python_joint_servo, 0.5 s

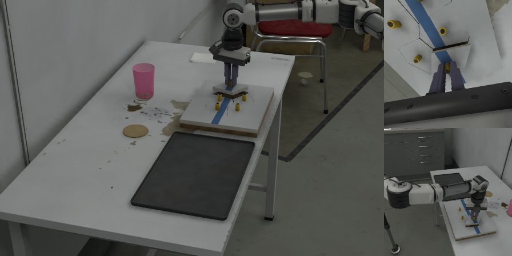R joints 43 92 -96 77 93 -85 -61, 845 -52 825, 0 0 -100, 100 8 0, 12. Torso joints 588. Base. Camera -168 1555 1701, 51 -71 -48, -81 -59 0
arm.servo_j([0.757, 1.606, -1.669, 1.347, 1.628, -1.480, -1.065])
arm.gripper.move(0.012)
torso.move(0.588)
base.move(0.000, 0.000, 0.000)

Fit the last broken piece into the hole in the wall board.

arm.servo_j([0.756, 1.610, -1.687, 1.346, 1.634, -1.462, -1.063])
arm.gripper.move(0.000)
torso.move(0.589)
